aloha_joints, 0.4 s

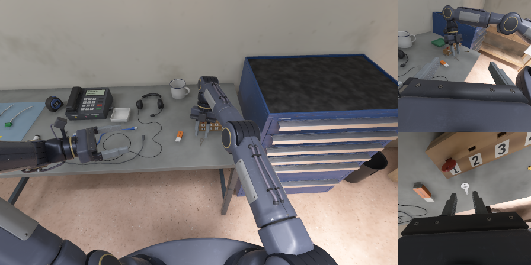R joints -11 89 -9 11 2 105 32, 607 -43 41, -40 14 -90, -32 -95 0, 34. L joints 32 26 -3 107 63 77 47, 455 232 218, 37 -91 -20, -90 -40 14, 110. Torso joints 499. Camera 51 -2 709, 65 -3 -76, -5 -100 0
[0.566, 0.445, -0.044, 1.870, 1.092, 1.342, 0.829, 1.00, -0.198, 1.552, -0.151, 0.199, 0.037, 1.835, 0.567, 0.31, 0.499]

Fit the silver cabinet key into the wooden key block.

[0.566, 0.445, -0.044, 1.870, 1.092, 1.342, 0.829, 1.00, -0.200, 1.528, -0.152, 0.257, 0.036, 1.800, 0.563, 0.31, 0.499]
